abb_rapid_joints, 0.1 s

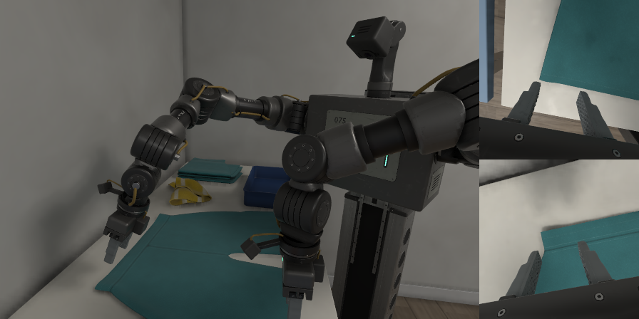R joints 103 15 -129 63 -67 5 11, 696 -311 95, 23 -29 -93, -79 -62 0, 52. L joints 109 7 -122 94 -60 17 -56, 536 89 96, 0 0 -100, -79 -61 -1, 52. Torso joints 691. Base. Camera 914 322 503, -68 -69 -27, -72 70 3
T_ROB_R: MoveAbsJ [102.7,15.1,-128.9,63.4,-67.1,5.1,11.1], vmax, fine, tool0;
T_ROB_R: g_MoveTo 51.8;
T_ROB_L: MoveAbsJ [108.7,7.1,-122.0,93.5,-59.6,16.6,-56.5], vmax, fine, tool0;
T_ROB_L: g_MoveTo 51.8;
Set_torso [691.5];
Set_base [0.0,0.0,0.0];

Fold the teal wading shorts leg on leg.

T_ROB_R: MoveAbsJ [103.5,15.3,-129.0,64.1,-67.4,5.4,11.3], vmax, fine, tool0;
T_ROB_L: MoveAbsJ [109.4,7.1,-121.8,93.7,-59.8,17.2,-56.4], vmax, fine, tool0;
Set_torso [664.6];
